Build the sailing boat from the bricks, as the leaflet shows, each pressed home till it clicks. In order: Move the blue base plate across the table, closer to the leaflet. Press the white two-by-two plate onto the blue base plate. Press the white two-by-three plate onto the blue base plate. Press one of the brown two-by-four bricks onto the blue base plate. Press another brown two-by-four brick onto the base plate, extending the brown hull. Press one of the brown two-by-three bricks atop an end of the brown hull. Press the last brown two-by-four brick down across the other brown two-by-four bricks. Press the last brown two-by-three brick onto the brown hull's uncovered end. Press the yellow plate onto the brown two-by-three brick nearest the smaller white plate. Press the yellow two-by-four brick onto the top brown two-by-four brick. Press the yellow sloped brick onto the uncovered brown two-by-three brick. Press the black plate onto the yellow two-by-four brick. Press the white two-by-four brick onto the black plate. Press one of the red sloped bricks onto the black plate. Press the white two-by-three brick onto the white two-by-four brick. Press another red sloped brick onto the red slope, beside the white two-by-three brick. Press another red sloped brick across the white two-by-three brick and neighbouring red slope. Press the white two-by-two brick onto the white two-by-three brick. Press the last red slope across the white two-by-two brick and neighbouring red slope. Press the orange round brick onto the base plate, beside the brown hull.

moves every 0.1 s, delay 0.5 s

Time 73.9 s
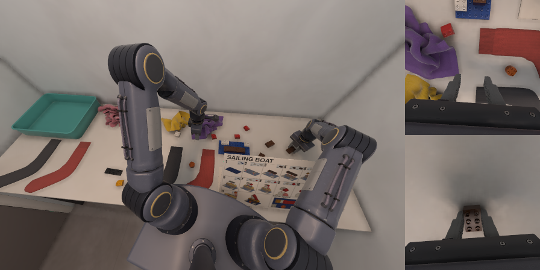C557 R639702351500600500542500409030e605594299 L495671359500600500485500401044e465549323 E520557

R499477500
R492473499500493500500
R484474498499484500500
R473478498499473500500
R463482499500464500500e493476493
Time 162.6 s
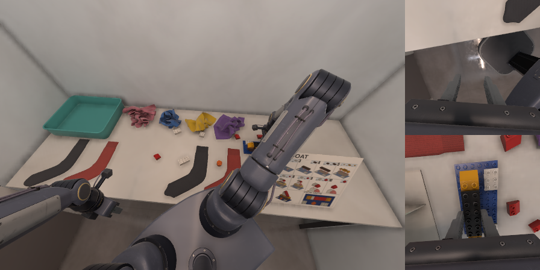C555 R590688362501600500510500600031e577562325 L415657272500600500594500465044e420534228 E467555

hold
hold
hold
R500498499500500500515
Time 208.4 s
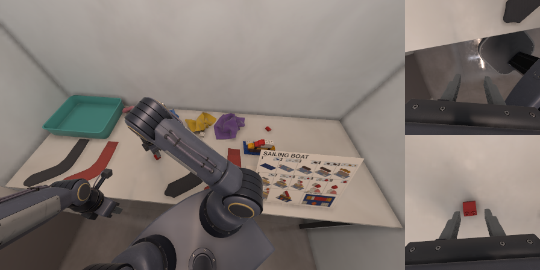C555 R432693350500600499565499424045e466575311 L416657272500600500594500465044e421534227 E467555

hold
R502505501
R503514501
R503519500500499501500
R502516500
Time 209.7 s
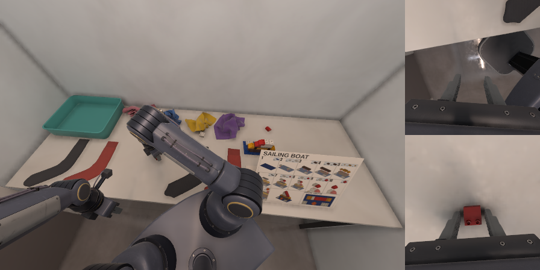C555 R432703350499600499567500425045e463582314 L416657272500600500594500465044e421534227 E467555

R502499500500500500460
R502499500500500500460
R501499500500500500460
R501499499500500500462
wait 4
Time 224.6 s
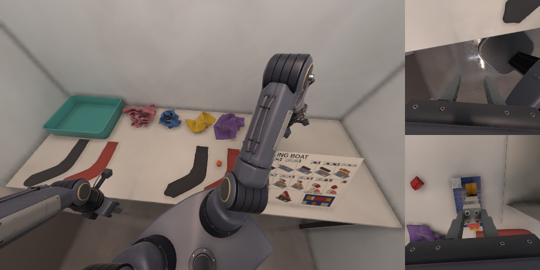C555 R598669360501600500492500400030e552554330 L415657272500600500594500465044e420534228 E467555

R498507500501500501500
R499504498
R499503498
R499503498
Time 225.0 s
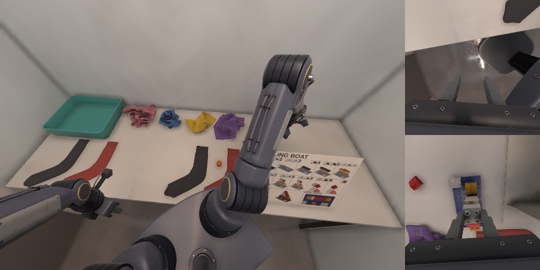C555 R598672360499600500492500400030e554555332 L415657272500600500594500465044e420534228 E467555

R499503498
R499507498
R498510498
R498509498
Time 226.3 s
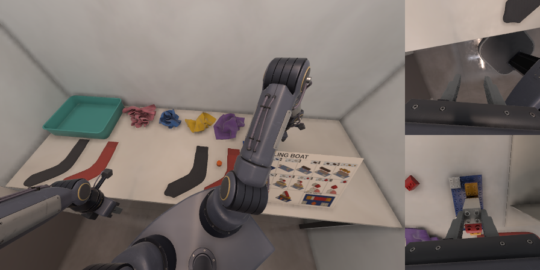C555 R597675360498600501492501400030e555557333 L415657272500600500594500465044e420534228 E467555

hold
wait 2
R500498499
R500491499
R500483500
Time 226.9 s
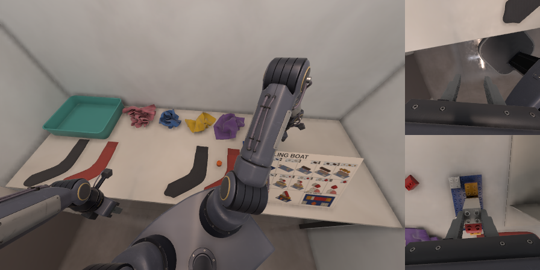C555 R597675360498600501492501400036e555557333 L415657272500600500594500465044e420534228 E467555

R496482510500497500500
R493487522499494500500
R495498534499491500500
R500508541500488499500
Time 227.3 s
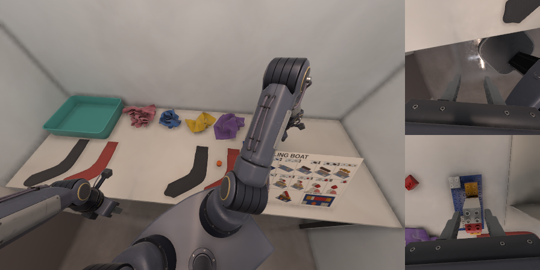C555 R597675360498600500492500400045e554556333 L415657272500600500594500465044e420534228 E467555

R506515542500487499500
R511518540500487500500
R516521539501486500500
R519522536501486500500
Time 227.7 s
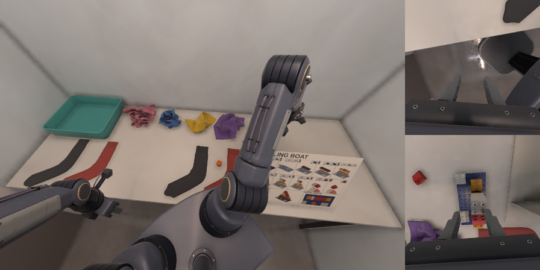C555 R596669368498600500498500400045e552557335 L415657272500600500594500465044e420534228 E467555

R523524532501486499500
R526525528501487499500
R525523522501488500500
R523522516501489500500
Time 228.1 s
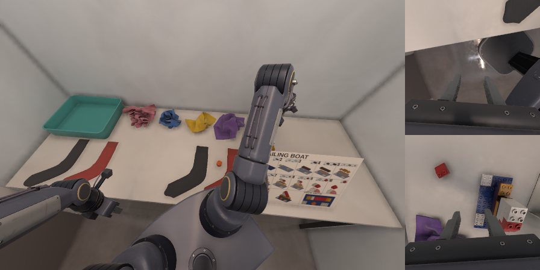C555 R599676386499600499518499402045e555572345 L415657272500600500594500465044e420534227 E467555

R518518508501492499500
R512515503501495499500
R505507501
hold
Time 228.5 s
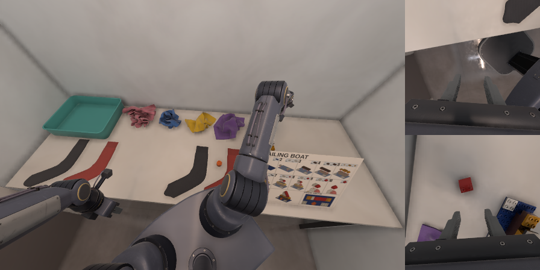C555 R609687400499600499538499407045e564592350 L415657272500600500594500465044e420534227 E467555

hold
hold
R500508498
R500517499
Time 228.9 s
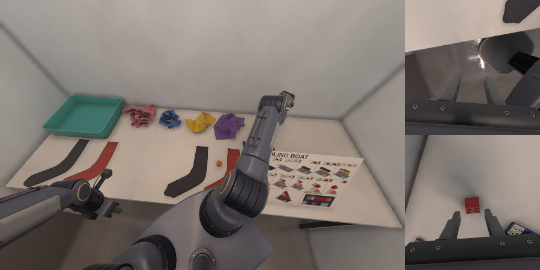C555 R616695403500600499547499412045e569603350 L415657272500600500594500465044e420534227 E467555

R500519499
R500513499501500500500
R500507498
hold
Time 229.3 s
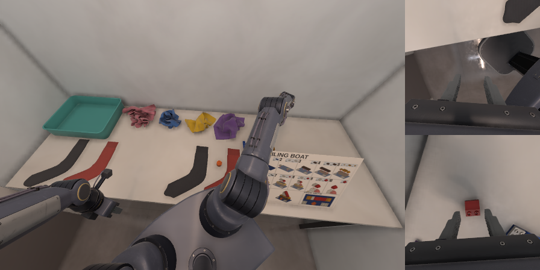C555 R616696404500600500547500412045e569604351 L415657272500600500594500465044e420534227 E467555

hold
hold
R499499499500500500460
R500499499500500500460
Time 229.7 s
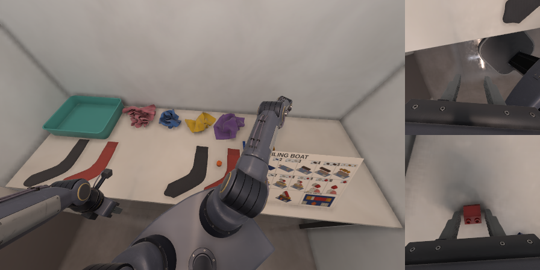C555 R616703403500600500547500412045e570608351 L415657272500600500594500465044e420534227 E467555

R500499499500499500460
hold
R499498499500500500460
R499498499500500500469
hold
R500499499
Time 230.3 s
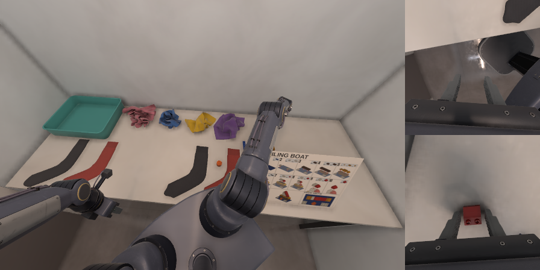C555 R616703403500600500548500412043e570609351 L415657272500600500594500465044e420534227 E467555

hold
hold
R500493499
R500481499
R499474497500496500500
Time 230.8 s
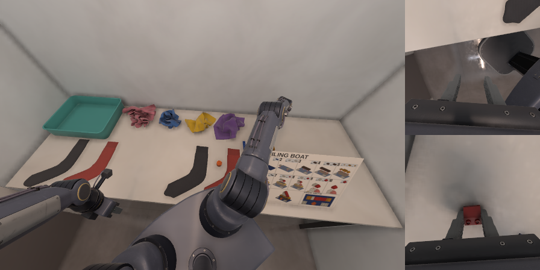C555 R616703404500600500548500412030e570609351 L415657272500600500594500465044e420534227 E467555

R497475493500488500500
R494477488500478500500e492471498
R492477484500468500500
R490476479500462500500
R489478477499461500500
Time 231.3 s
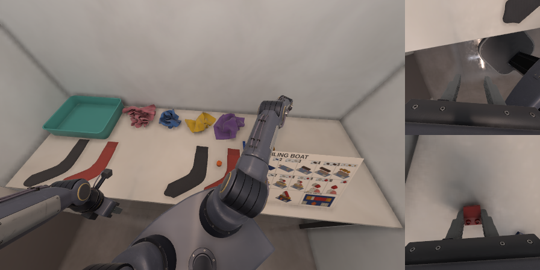C555 R616698404500600500549500413030e569603350 L415657272500600500594500465044e420534227 E467555

R489479477499460500500
R489481477500460500500
R488481476500460500500
R488481475499460500500
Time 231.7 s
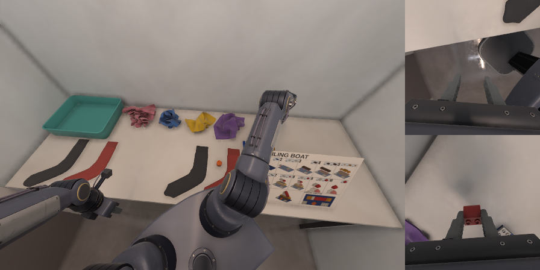C555 R613688398500600500578500437030e567588348 L415657272500600500594500465044e420534227 E467555

R488482475499460500500
R488483475500461501500
R488483475500461501500
R488484474500461500500
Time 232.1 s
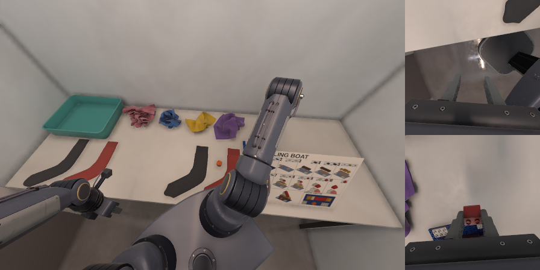C555 R609680389500600500600500492030e566573340 L415657272500600500594500465044e420534227 E467555

R487485474500460500500
R487486473500460500500
R487489474499463500500
R489493476500467500500
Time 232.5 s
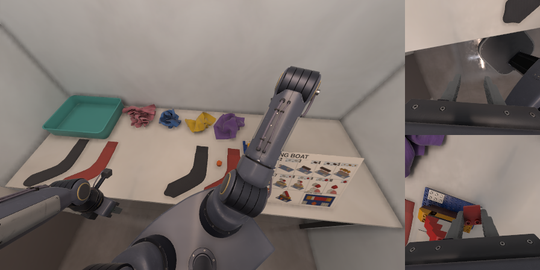C555 R603672378500600500587500550030e567561330 L415657272500600500594500465044e420534227 E467555

R491499482500474500500
R495504488500482500500
R497506494500489500500
hold
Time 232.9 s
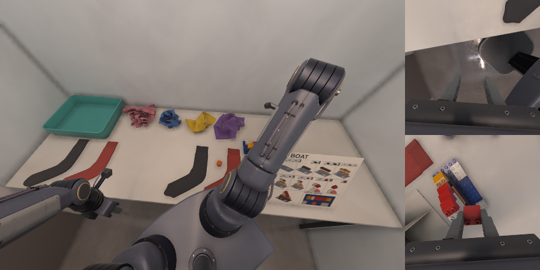C555 R598666367500600500543500590030e566552320 L415657272500600500594500465044e420534227 E467555

hold
hold
R500503499
R500506499
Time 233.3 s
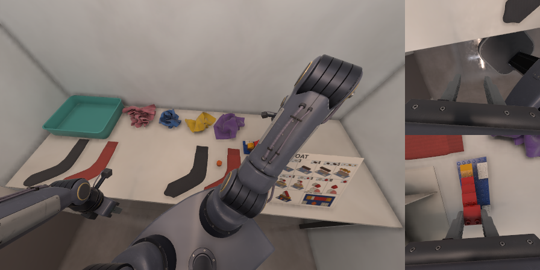C555 R595667361500600500510500600030e567550317 L415657272500600500594500465044e420534227 E467555

R500506499
R500503499501500499500
R499502498
R499503497
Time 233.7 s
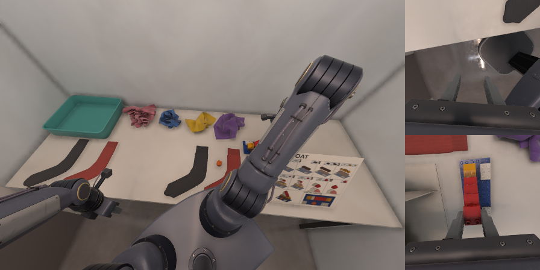C555 R594668361500600500508500600030e567550317 L415657272500600500594500465044e420534227 E467555

R499507498
R499511498
hold
hold
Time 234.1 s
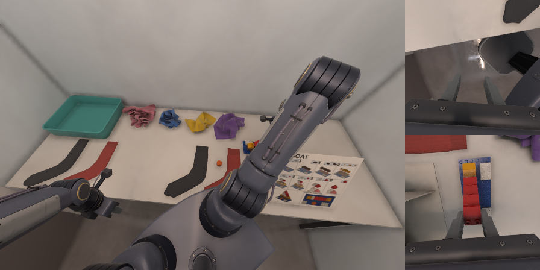C555 R594670361501600501508499600030e567551318 L415657272500600500594500465044e420534227 E467555

R499504498
R500500499
R500499499
hold
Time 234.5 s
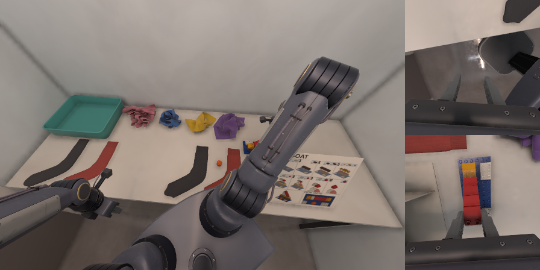C555 R595671361501600501508499600030e568551319 L415657272500600500594500465044e420534228 E467555

hold
R500499499500500500515
hold
hold
